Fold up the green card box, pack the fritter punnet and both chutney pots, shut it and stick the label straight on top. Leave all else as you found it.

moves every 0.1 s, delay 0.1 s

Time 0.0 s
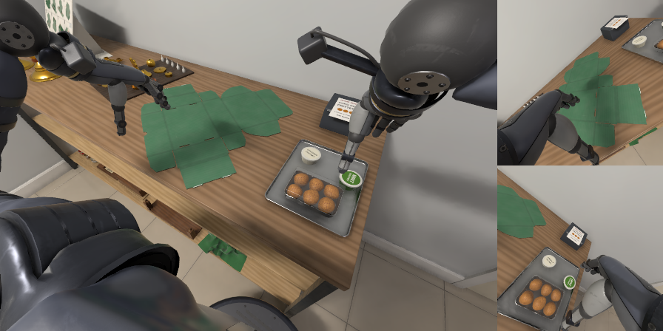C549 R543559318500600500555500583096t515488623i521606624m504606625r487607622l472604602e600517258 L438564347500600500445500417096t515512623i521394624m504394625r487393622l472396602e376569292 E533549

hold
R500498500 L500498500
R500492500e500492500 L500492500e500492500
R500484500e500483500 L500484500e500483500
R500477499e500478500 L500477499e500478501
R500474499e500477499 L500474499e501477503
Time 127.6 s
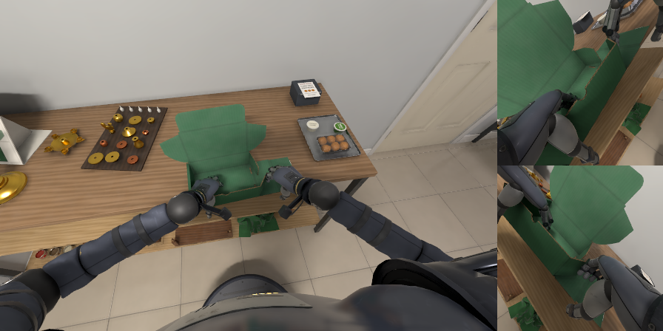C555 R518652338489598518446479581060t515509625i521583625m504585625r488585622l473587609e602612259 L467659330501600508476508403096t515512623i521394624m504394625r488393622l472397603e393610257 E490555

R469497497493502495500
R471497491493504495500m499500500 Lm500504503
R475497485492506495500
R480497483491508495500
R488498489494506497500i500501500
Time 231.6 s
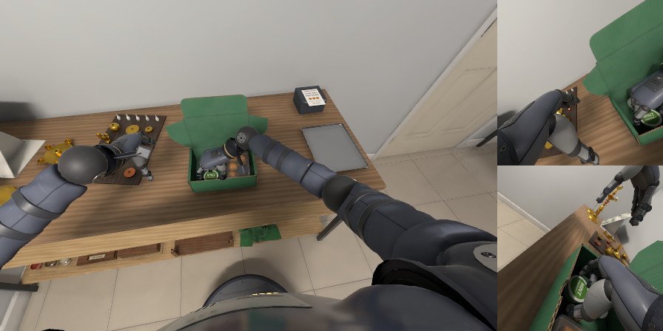C556 R462656350482598498402482488041t515508624i515584625m506543574r490540566l478539559e553606306 L424617341510598519517517403096t515512623i521396625m504393625r488393622l472396602e372590247 E490555

R500452500
R502454500
R512459503500504499500
R523466506500508500500
R533472508499511500500
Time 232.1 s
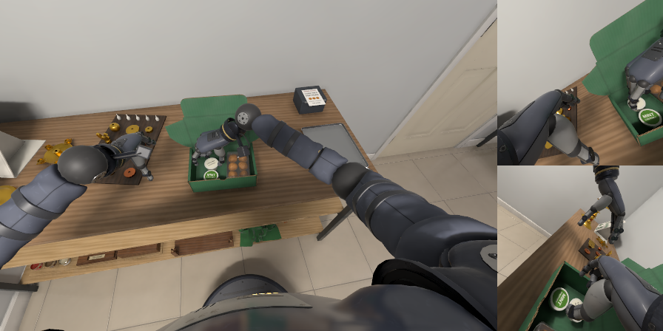C556 R464633351483599499402483491041t515508624i515585625m506543574r490540566l478539559e559599312 L424617341511598519517517403096t515512623i521396625m504393625r488393622l472396602e372590247 E490555

R535477508499512500500
R523487505500508500500
hold
R499500500
hold
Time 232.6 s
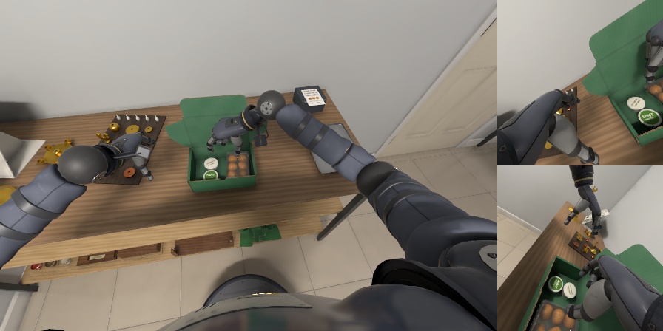C556 R476624354482598501402482506041t515508624i515585625m506543574r490540566l478539559e571598311 L424617341510598519517517403096t515512623i521396625m504393625r488393622l472396602e371590247 E490555

hold
hold
R501499500
R501500500
hold
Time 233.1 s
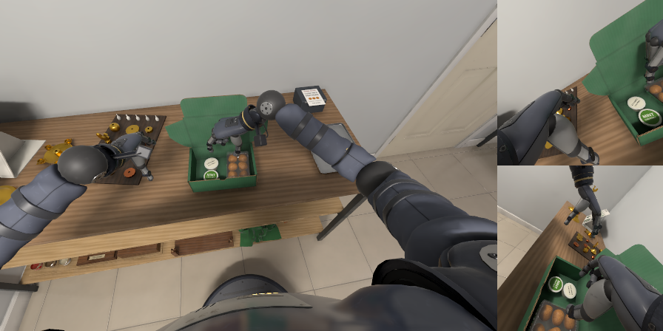C556 R476624354483598501402483506041t515508624i515585625m506543574r490540566l478539559e571598311 L424617341510598519517517403096t515512623i521396625m504393625r488393622l472396602e372590247 E490555

hold
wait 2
Rt500498501i501504501m500500506
Rt500491501i503511501m499507526
Rt500484500i506517500m499532546
Rt500483498i506516498m501557543
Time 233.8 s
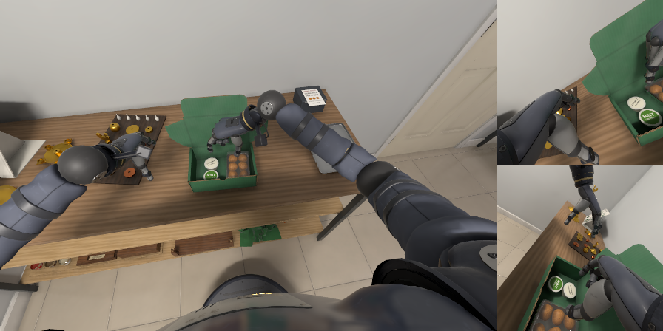C556 R476624354483598501402483506046t515505625i516589626m505543582r490540566l478539559e571598311 L424617341510598519517517403096t515512623i521396625m504393625r488393622l472396602e372590247 E490555

Rt500488498i502509498m503557525
Ri503504499m500532505
Rm500514499
hold
Rt500503501m500499500 Lt500498501i500501500m500501500r500501500
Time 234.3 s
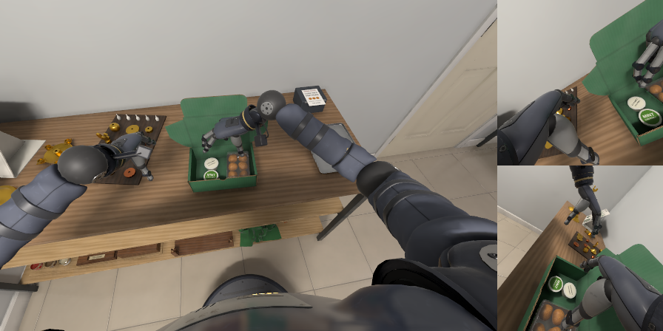C556 R476624354483598501402483506096t515488623i523606624m507603625r490540566l478539559e571598311 L424617341510598519517517403096t515512623i521396625m504393625r488393622l472396602e372590247 E490555

R510494500498507500500t500513501i500491501m500488500 L500494511499501494500t500484502i500509501m500510500r500509500l500506504
R526485500495517501500t500516501i500488501m500487500 L501484529498503484500t500483501i500511500m500512500r500512500l500509505
R537480501493524502500i500487500m500487500 L502476541498504478500m500512500r500512500
R540480501492526502500t500510500i500489500m500487501 L503474545498504476500t500490500i500503498m500512500r500512500l501507503
R540479500492526501500t500514500i500488500m500488501 L502475544498504476500t500486500i500507499m500512500r500512500l501510503
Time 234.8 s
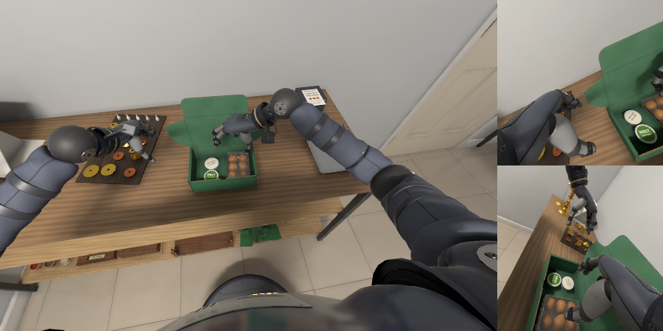C556 R486618354481598499406482528075t515503624i524594625m507593625r490540566l478539559e581597307 L425611352530594516516512402075t515496624i521409626m504405625r488405622l472403606e373589253 E490555

R539479500491525501500t500515500i500488500m500488500 L501476543498504476500t500486500i500512500m500512500r500512500l501510502
R533483506491524503500i500489500m500493500 L500482532499503482500i500512500m500512500r500512500l500513501
R524490516491522507500t500503500i500495500m500494500 L501491514500501491500t500498500i500511500m500506500r500505500l500511500
R519495522491520510500t500501500i500495500m500496500 Lt500499500i500505500m500505500r500505500l500505500
R517496524491520510500t500507499i500496500m500495499r500500499 L500501499t500502500i501500500m500501500r500503500l500503500
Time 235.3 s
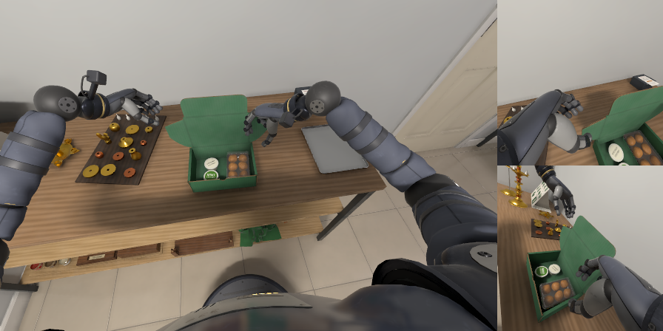C556 R504609357473596493429485569044t515519624i524577625m506577626r490540566l478539559e594595300 L427600370561578511513504401045t515482624i521421625m504422625r488422622l473420609e379589266 E490555

R517496524491520510500t500501500i500498500m500499500r499500500 Lt500492499i500503499m500503499
R517496524491520510500t500507499i500496499m500496499r500500499l501500499 Lt500499500i500502500m500502500
R517497524492520510500t500497500i500501500m500501500r500500501l501500500 Lt500493499i500506499m500502499
R517497523492520510500i500501500 Lt500502500i500499500m500499500
R517496523491521510500l500500501 Li500499500m500501500
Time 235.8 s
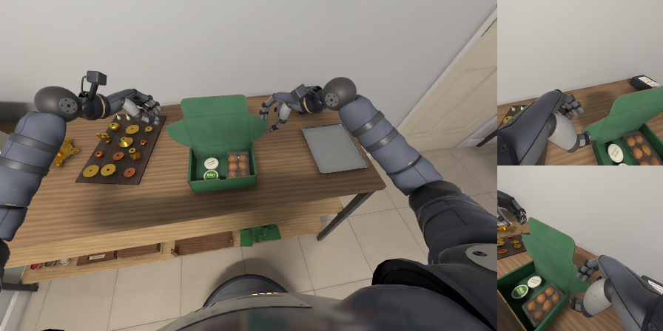C556 R512607370452587492463488592034t515523624i524573625m506572625r490540565l479539559e596596297 L427601370561578511513504401038t515478624i521426625m504425625r488425622l473423609e380589266 E490555

R517496523491521510500 Li500498501m500500501
R512497516494515508500
R506499507
hold
hold
